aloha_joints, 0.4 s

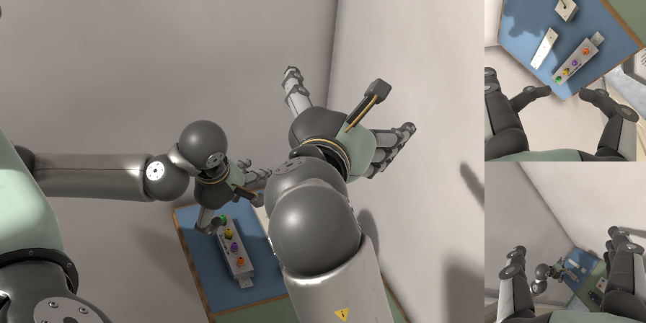R joints 57 46 -9 144 -84 -18 -123, 503 -108 1346, 73 62 -29, 50 -77 -40, 126, tips 0 -75 145, 23 74 147, 0 74 147, -23 74 147. L joints 19 24 -44 112 43 -108 22, 519 182 910, 28 16 -95, -89 -33 -32, 39, tips 0 29 128, 23 -101 131, 0 -28 131, -23 -100 132. Torso joints 817. Base. Camera 16 -624 1902, 41 62 -67, 84 -55 1
[0.331, 0.413, -0.764, 1.952, 0.747, -1.880, 0.388, 0.31, 0.000, 0.029, 0.128, 0.023, -0.101, 0.131, 0.000, -0.028, 0.131, -0.023, -0.100, 0.132, 0.991, 0.799, -0.155, 2.517, -1.462, -0.309, -2.153, 1.00, 0.000, -0.075, 0.145, 0.023, 0.074, 0.147, 0.000, 0.074, 0.147, -0.023, 0.074, 0.147, 0.817, 0.000, 0.000, 0.000]

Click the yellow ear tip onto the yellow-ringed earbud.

[0.409, 0.521, -0.995, 2.067, 0.696, -1.840, 0.676, 0.32, 0.000, 0.030, 0.128, 0.023, -0.102, 0.130, 0.000, -0.027, 0.131, -0.023, -0.102, 0.129, 0.994, 0.796, -0.160, 2.514, -1.463, -0.312, -2.154, 1.00, 0.000, -0.075, 0.145, 0.023, 0.074, 0.147, 0.000, 0.074, 0.147, -0.023, 0.074, 0.147, 0.817, 0.000, 0.000, 0.000]
